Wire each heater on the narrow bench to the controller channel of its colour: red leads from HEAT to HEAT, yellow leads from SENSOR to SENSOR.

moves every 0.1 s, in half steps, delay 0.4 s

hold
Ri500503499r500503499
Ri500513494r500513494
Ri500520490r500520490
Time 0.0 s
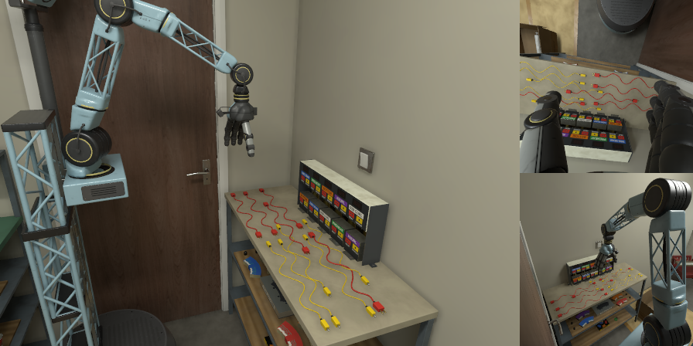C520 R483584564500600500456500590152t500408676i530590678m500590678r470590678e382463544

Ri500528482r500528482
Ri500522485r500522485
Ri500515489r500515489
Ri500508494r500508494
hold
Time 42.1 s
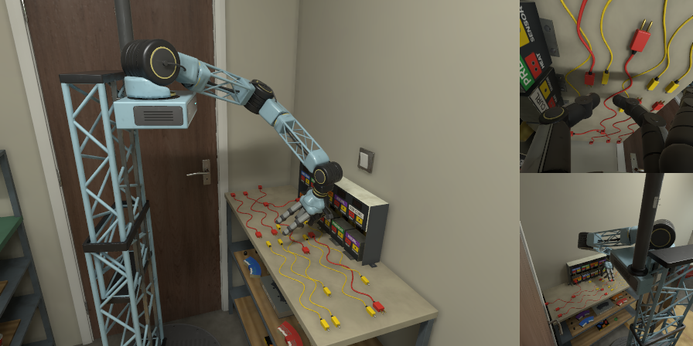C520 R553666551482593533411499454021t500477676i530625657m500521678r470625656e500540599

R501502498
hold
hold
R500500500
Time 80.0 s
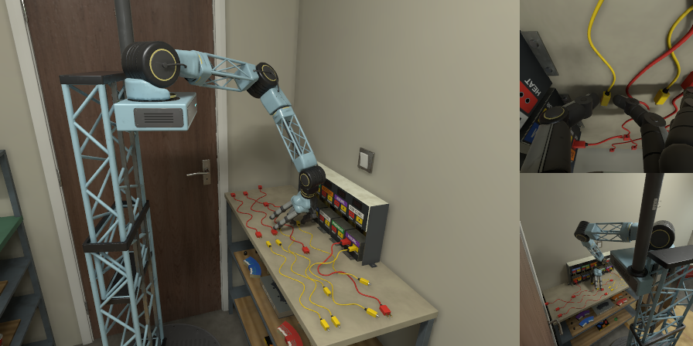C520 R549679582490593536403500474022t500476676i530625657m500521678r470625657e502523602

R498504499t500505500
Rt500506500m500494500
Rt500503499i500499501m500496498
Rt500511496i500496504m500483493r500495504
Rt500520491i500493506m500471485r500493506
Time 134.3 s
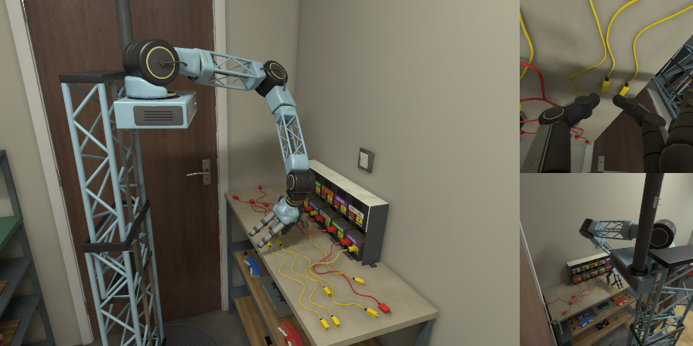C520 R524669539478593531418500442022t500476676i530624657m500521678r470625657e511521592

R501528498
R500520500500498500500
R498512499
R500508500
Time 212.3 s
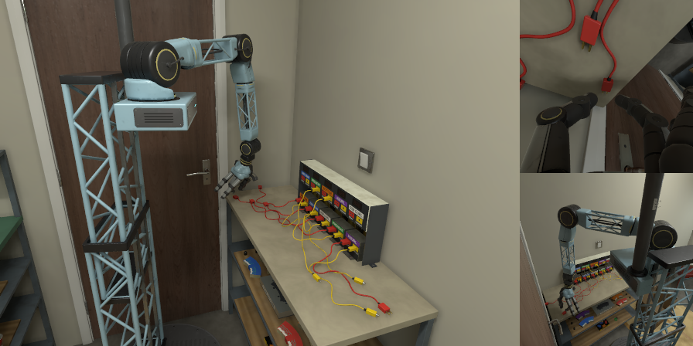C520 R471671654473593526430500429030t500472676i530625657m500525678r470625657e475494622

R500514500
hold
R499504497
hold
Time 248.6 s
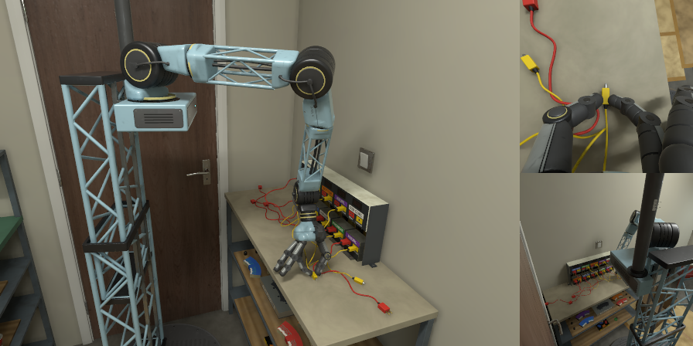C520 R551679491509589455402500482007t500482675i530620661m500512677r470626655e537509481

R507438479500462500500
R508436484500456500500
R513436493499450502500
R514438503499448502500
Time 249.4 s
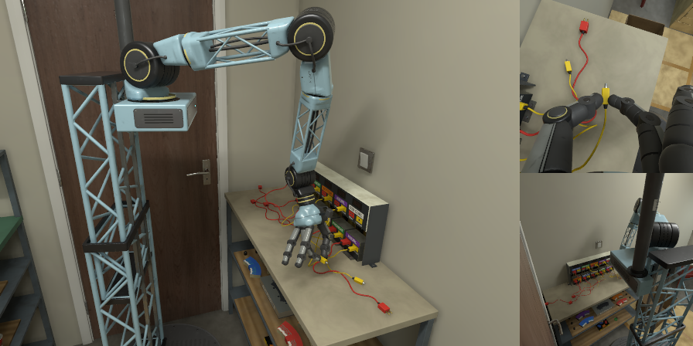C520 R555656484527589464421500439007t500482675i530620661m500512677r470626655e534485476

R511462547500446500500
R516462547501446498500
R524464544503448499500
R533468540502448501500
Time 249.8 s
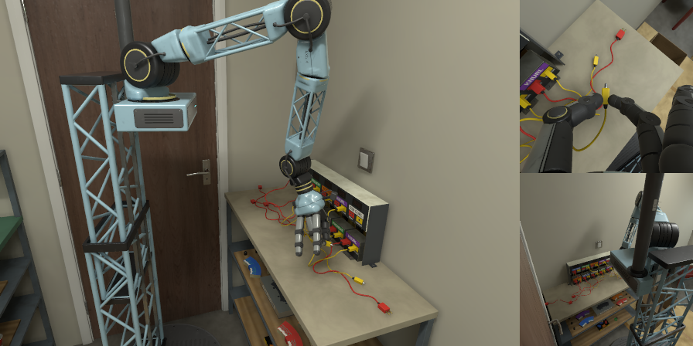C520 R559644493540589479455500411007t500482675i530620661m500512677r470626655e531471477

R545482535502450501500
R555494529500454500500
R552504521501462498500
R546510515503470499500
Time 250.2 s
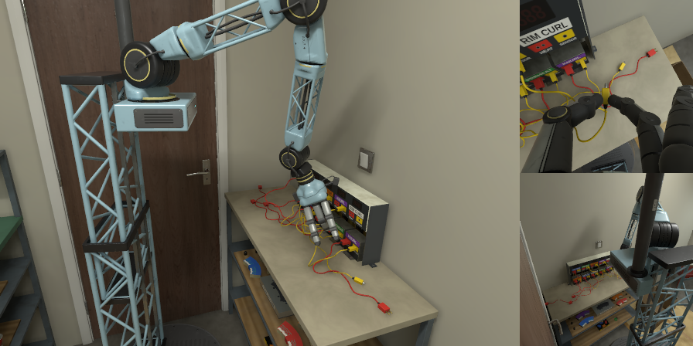C520 R564636504545589497494500400007t500482675i530620661m500512677r470626655e528462477

R534510509502482501500
R526508507502490501500
R514506507
R507504504501498498500
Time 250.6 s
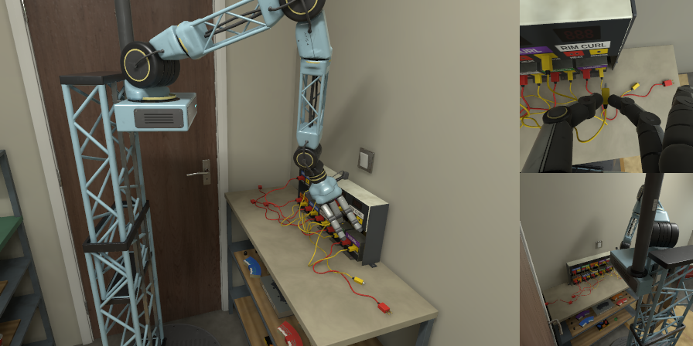C520 R574636509544589510523500403007t500482675i530620661m500512677r470626655e527463475

R504502502
hold
hold
hold
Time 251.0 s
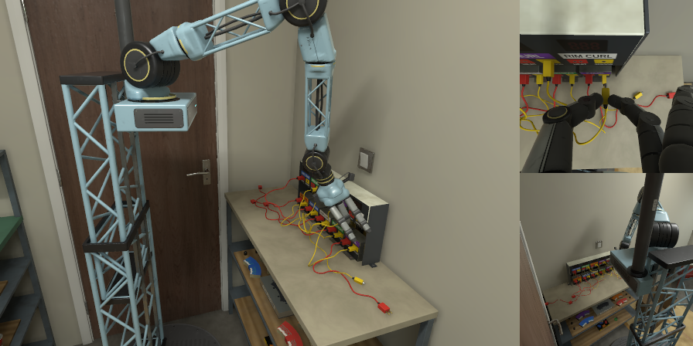C520 R578638511543589513528500404007t500482675i530620661m500512677r470626655e528465474

hold
R510500503
R520502509500498500500
R525502513
R527500512500498500500
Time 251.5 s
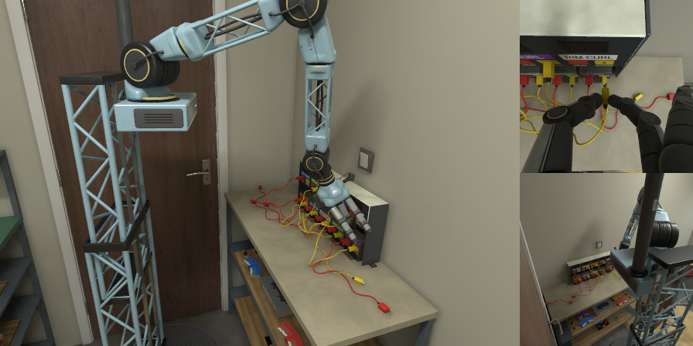C520 R578638511544589513528500404007t500482675i530620661m500512677r470626655e528466474

R526498511
R524498510
R521500507
R520500506
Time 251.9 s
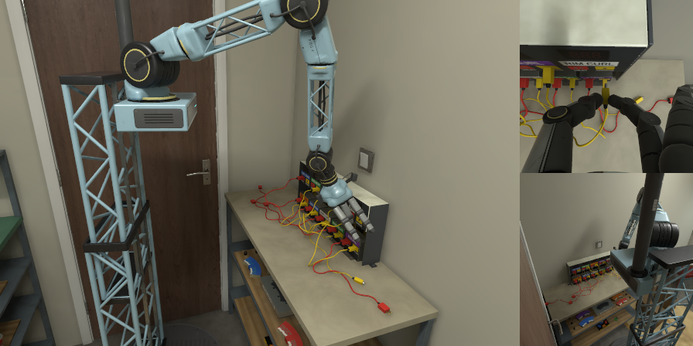C520 R583638513543589514529500404007t500482675i530620661m500512677r470626655e529467476

R517500507
R517500507
R523502508
R528504508
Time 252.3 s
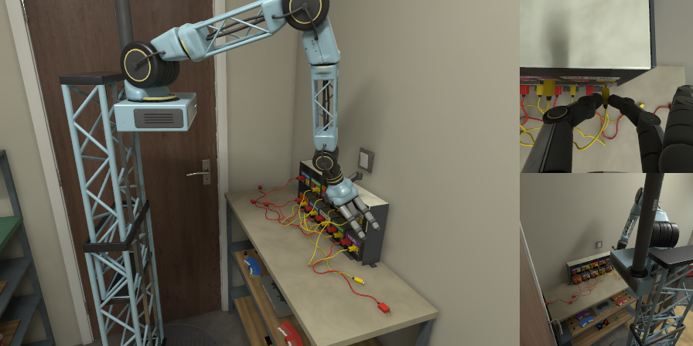C520 R588638514543589514529500404007t500482675i530620661m500512677r470626655e530467479

R532504508
R534506509
R528508508
hold
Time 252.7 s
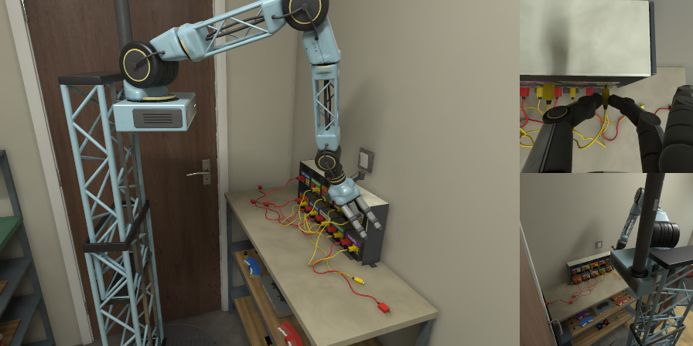C520 R588638515542590514529501404007t500482675i530620661m500512676r470626655e530467481

hold
R512506504
R504504500
R500504500
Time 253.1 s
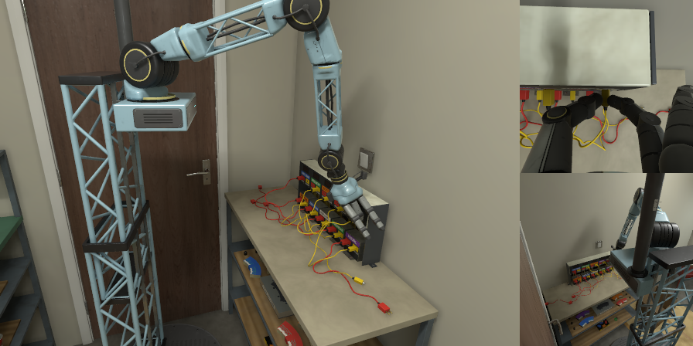C520 R591638516542589514530501404006t500482675i530620661m500511675r470626655e531467481

R496502498
R494502499
R494502499
hold
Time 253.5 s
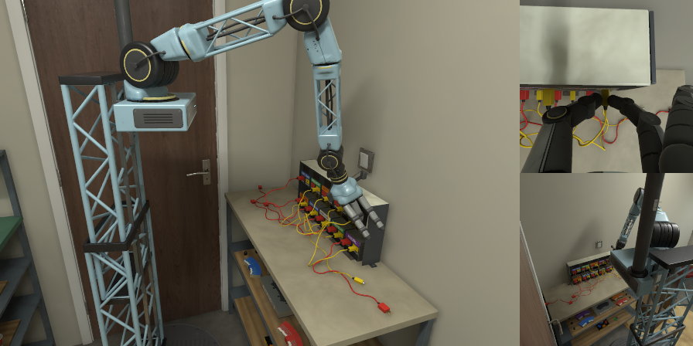C520 R590638516543589514530501405006t500482675i530620661m500511675r470626655e531467481

Rt500521491
Rt500520492
Rt500519492
Rt500496500m500491495
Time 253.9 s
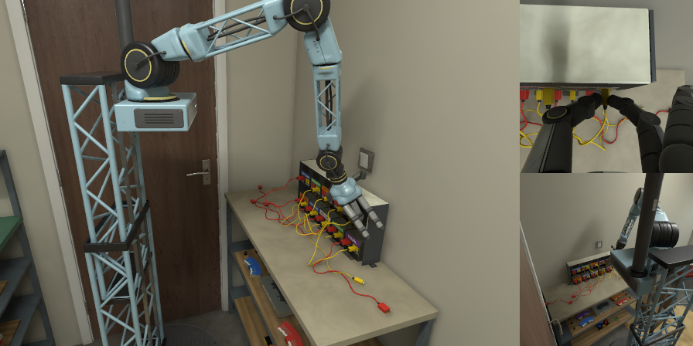C520 R590638516543589514530500404006t500481675i530620661m500511675r470626655e531467480

Rt500492499m500507499
Rt500490499
Rt500492498m500507499
Rt500499500m500510501
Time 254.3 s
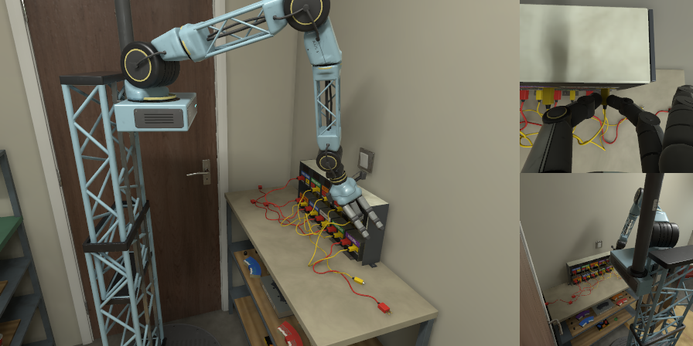C520 R590638515544589514529500404006t500480676i530620661m500510675r470626655e530467480

Rt500503501m500506503
Rm500503503
hold
Rt500502500m500499501
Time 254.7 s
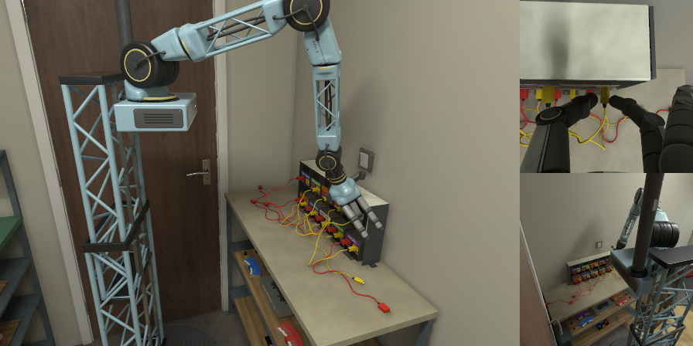C520 R589638515543589514529500404020t500472675i530620661m500515674r470626655e530468480

Rm500500501
Rm500500501
hold
hold
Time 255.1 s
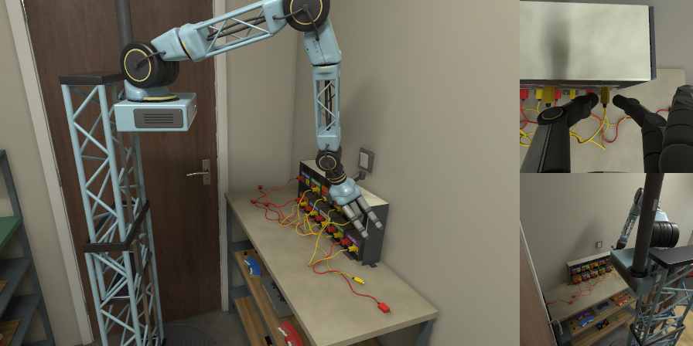C520 R589638515543589514530500404023t500475676i530620661m500521678r470626655e530467480

R493492496t500499500i500503497m500503500r500499502
R485480490t500498500m500504500
R480468478496496500500i500503497m500504500
R478464465492490498500i500506494
R483466455486484497500t500499500
R487474443481478497500
R494482438476472499500
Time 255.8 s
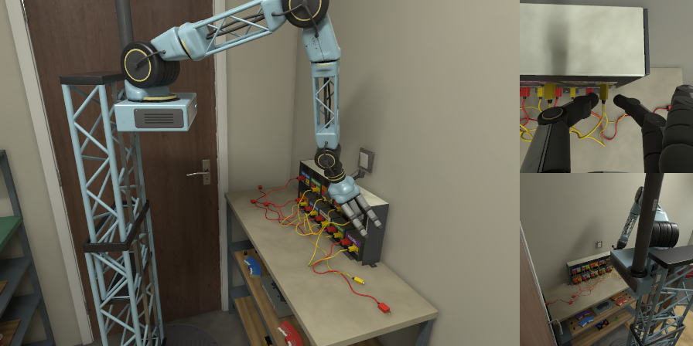C520 R587634513543589513531499405027t500474676i530618663m500524678r470625657e528463479

R500492436471468498500
R508498438466464500500
R509506439463462501500
R511512440464460504500
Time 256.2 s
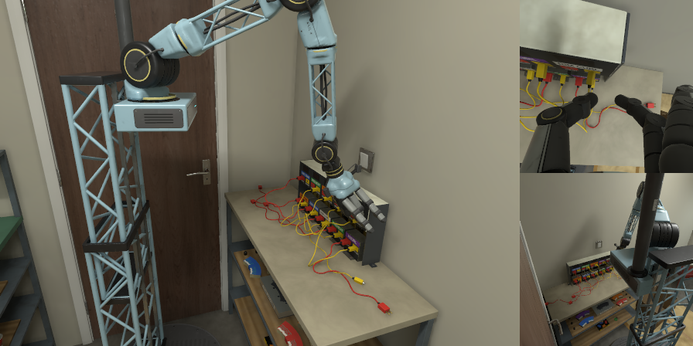C520 R584629503544589509543488410029t500473676i530619662m500525678r470625657e526457478

R513518441465460506500
R516524440465460506500
R517528446466458509500
R518530449468460510500
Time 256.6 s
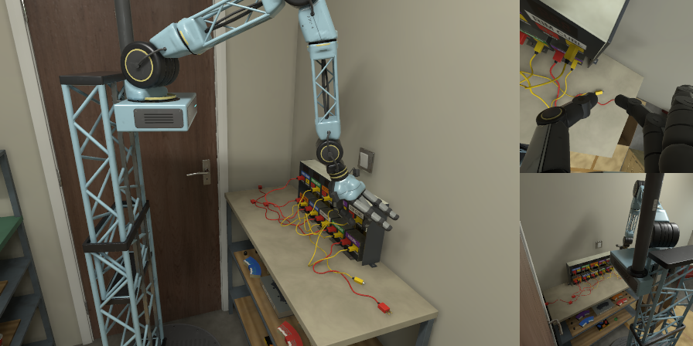C520 R586629488543590498568466435029t500473676i530619662m500525678r470625657e528455489

R518534449467460512500
R517538450467458514500
R519542456469458515500
R518544457473460517500
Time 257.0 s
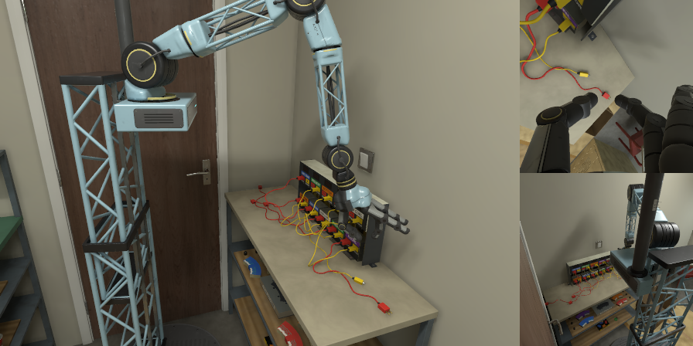C520 R590635475539591489586459469029t500473676i530619662m500525678r470625657e532462499

R518546457473460517500
R518550462474458520500
R518552466475458521500
R517554468480460521500
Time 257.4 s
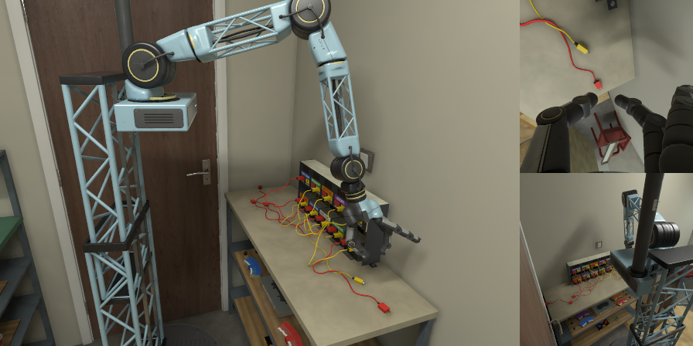C520 R593643466535592481594465502029t500473676i530619662m500525678r470625657e536471506

R516556470483462520500
R512552477484470517500
R509546487489478512500
R506534494494484508500
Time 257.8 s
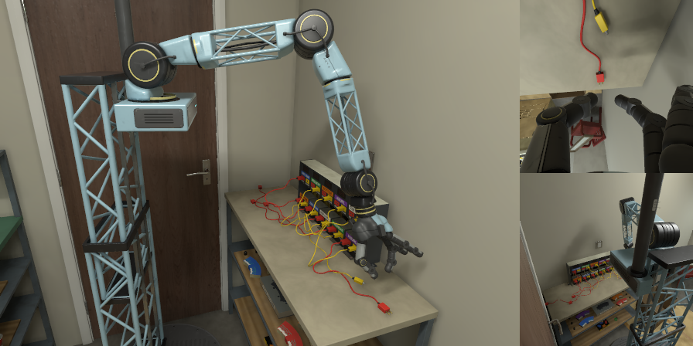C520 R598655457527593473590486541029t500473676i530619662m500525678r470625657e540488506

R501526494498490504500
R502518496499496502500
R500512500
R501508503
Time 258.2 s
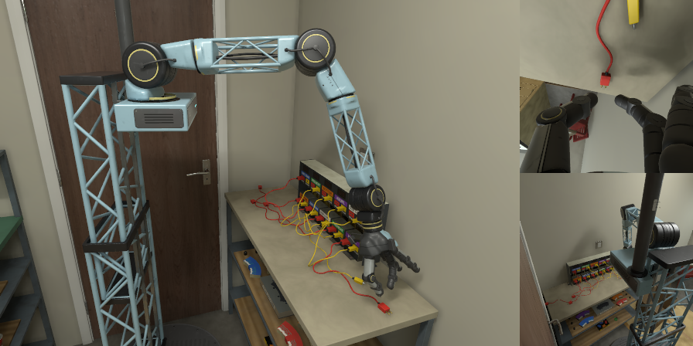C520 R600666453522593470582499558029t500473676i530619662m500525678r470625657e541499503

R500504500
hold
hold
hold
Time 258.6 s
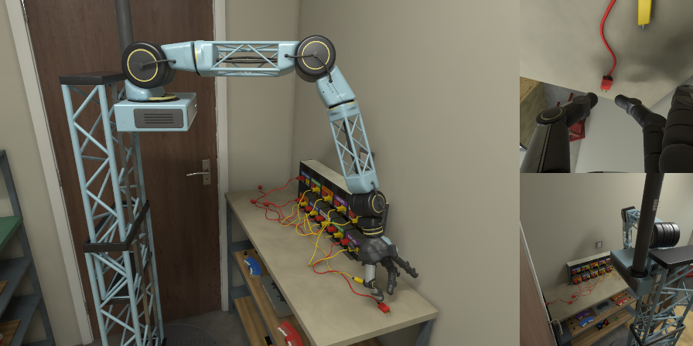C520 R600669452522593470581500559029t500473676i530619662m500525678r470625657e541501502

R500514500
R500530500
R500536500
R500534500500502500500
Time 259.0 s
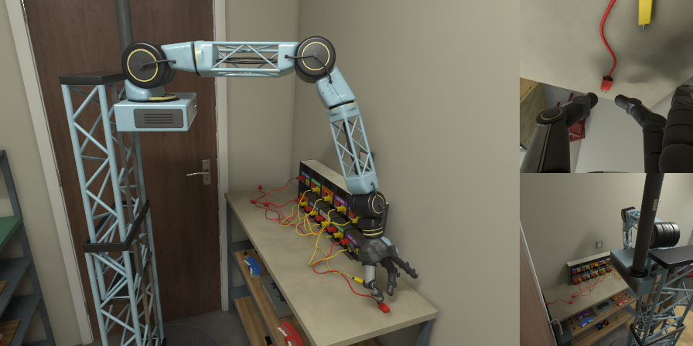C520 R600669452522593470581500559029t500473676i530619662m500525678r470625657e541502502

R500526500
R497520501
R500512500
R502508501
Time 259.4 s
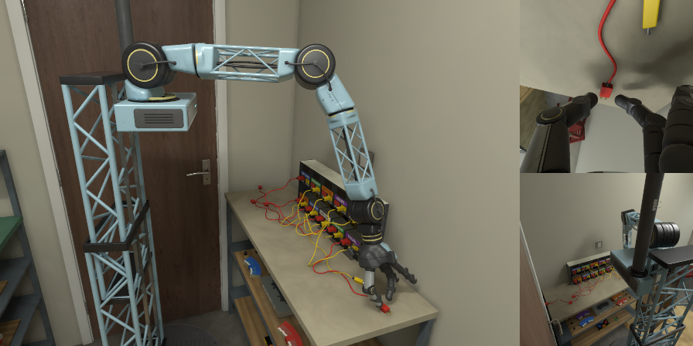C520 R600675452521593470581500559029t500473676i530619662m500525678r470625657e541507501

R500504500
hold
hold
hold
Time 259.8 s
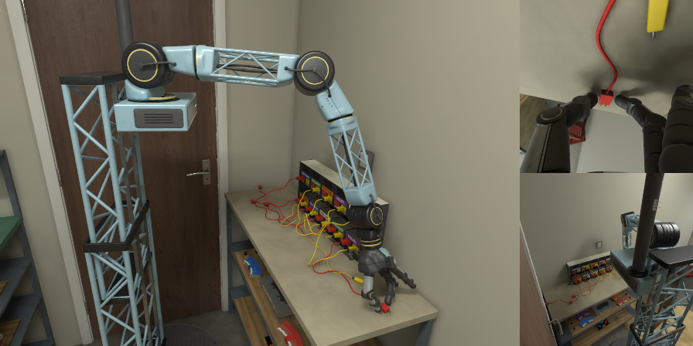C520 R600679452521593470581500558029t500473676i530619662m500525678r470625657e541512501

Rt500503500m500497500
Rt500505500m500495500
hold
Rt500505500m500495500
Rt500501500m500499500
Rt500510497i500504497m500485495r500497502
Rt500519492i500501500m500472487r500494505
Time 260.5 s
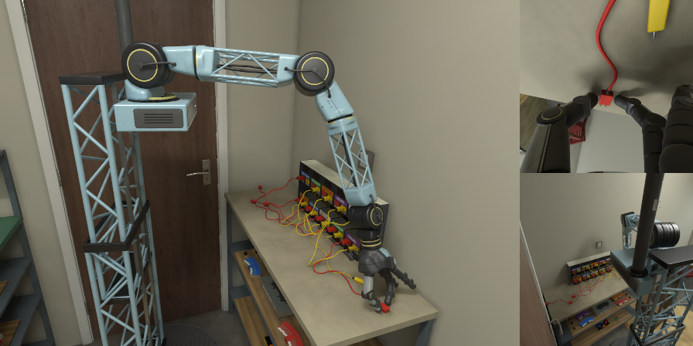C520 R600679452521593469581501558026t500474676i530619662m500523678r470625657e541512501

Rt500526488i500496503m500463480r500493506
Ri500492507m500465481r500492506
Rt500526488i500492506m500465481r500492506
R500504500i500494504r500492506
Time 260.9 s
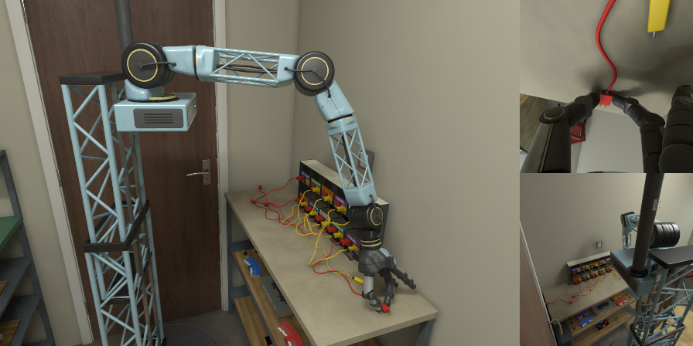C520 R600679452521593469581501558018t500477676i530620661m500518677r470623658e541512501

Ri500495503r500492505
Rt500525489i500494504r500492505
Ri500494504r500492505
Ri500494504r500492505
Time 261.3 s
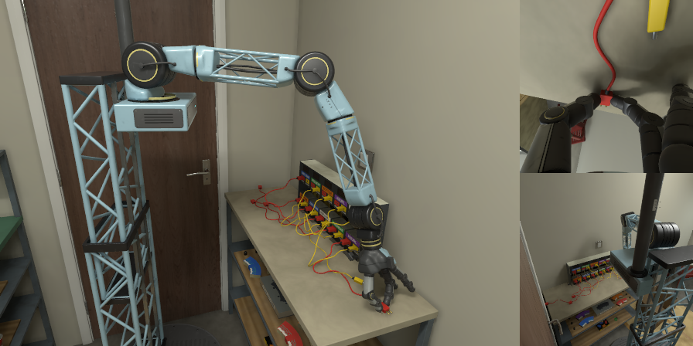C520 R600679452521593470581501558015t500478675i530613667m500517677r470615665e541512501

Ri500496502r500492504
hold
Ri500513491r500515491
Ri500514490r500515491
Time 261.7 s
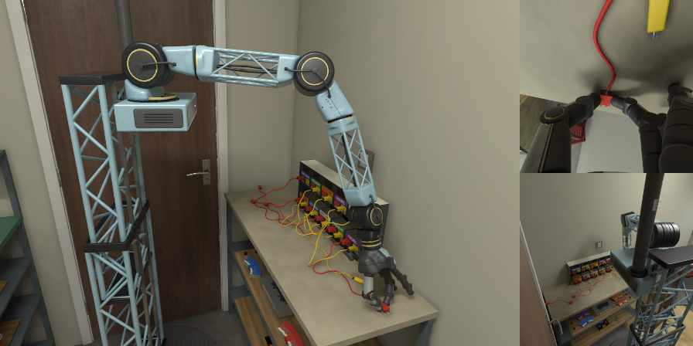C520 R600679452521593470581500558015t500479675i530609670m500517677r470606671e541512501

Ri500514489r500515491
Ri500512489r500511491
Ri500506494r500511491
Ri500505496r500505495
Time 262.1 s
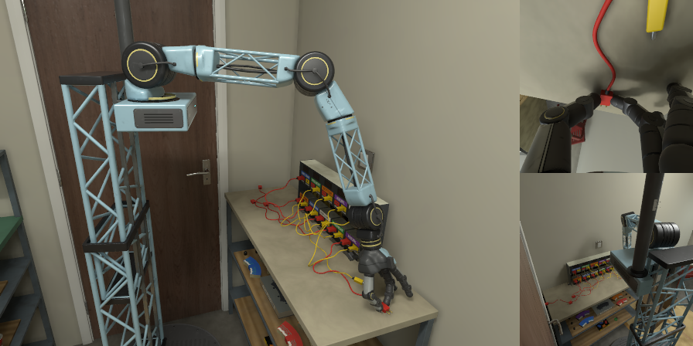C520 R600679452522593470581500558015t500479675i530609669m500517677r470601673e541512501

Rr500506495
hold
hold
hold
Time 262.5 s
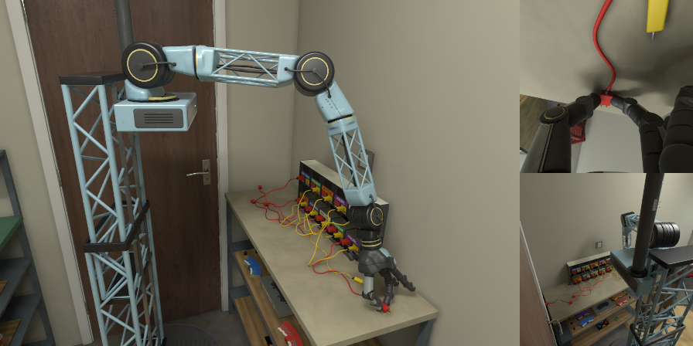C520 R600679452521593470581500558015t500479675i530622659m500517677r470618662e541512501

R494500499
R486494497
R474488493
R464484490
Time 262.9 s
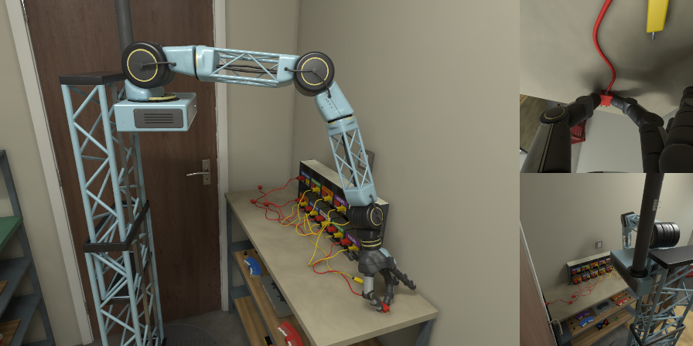C520 R600679452521593470581501558015t500479675i530625657m500517677r470623659e541512501

R450486492500494500500
R438486492500488500500
R423488496500482500500e502492560
R414488500500478500500e500502577
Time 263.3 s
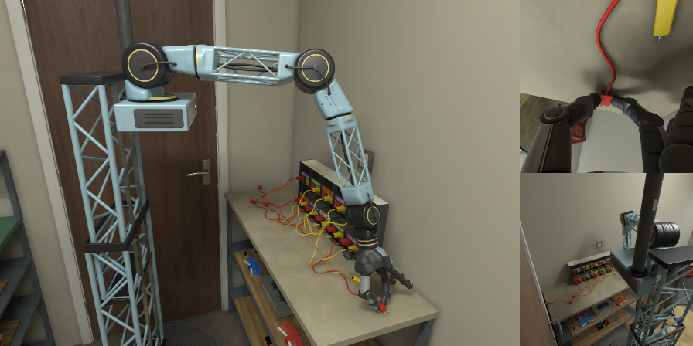C520 R596678451521593470581500558015t500479675i530625657m500517677r470623658e541510503

R409492506500472500500
R409494510499470502500
R412494517499468502500
R415494523500468500500
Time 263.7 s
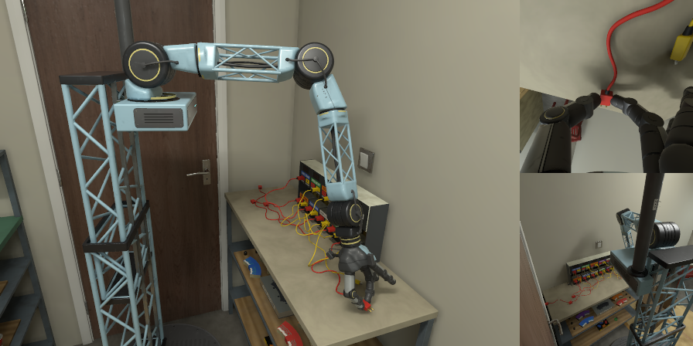C520 R581675450525593473574500567015t500479675i530625657m500517677r470624658e541506511

R415496532500468500500
R420498539498468499500
R424500546498468499500
R429500553500468500500
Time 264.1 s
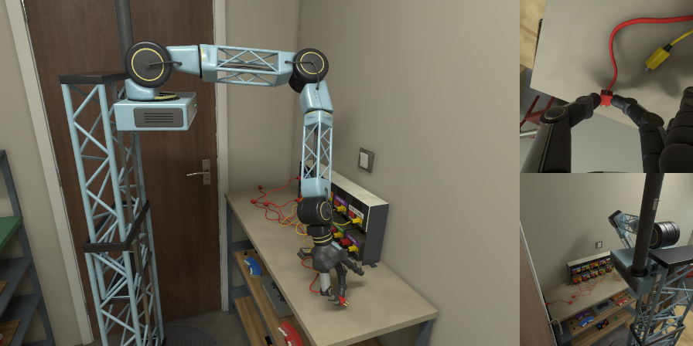C520 R562673453531593479557500582015t500479675i530625657m500517677r470624658e540511528

R434498560500470500500
R440498566499470502500
R446498571499468502500
R454500575502468501500
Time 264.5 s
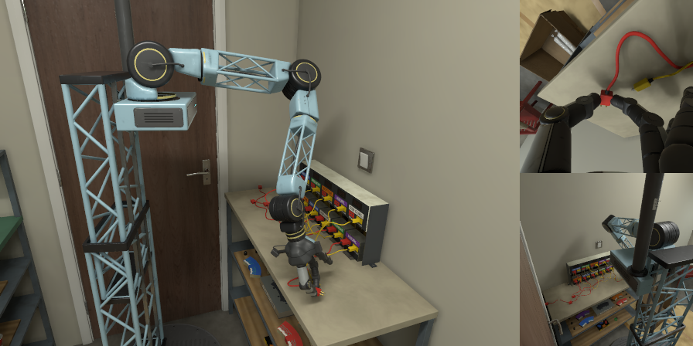C520 R545672462535593487536500593015t500479675i530625657m500517677r470624658e537519543

R461500579502468501500e465524570
R467498580500468500500
R471496584500468500500
R476496584502468501500
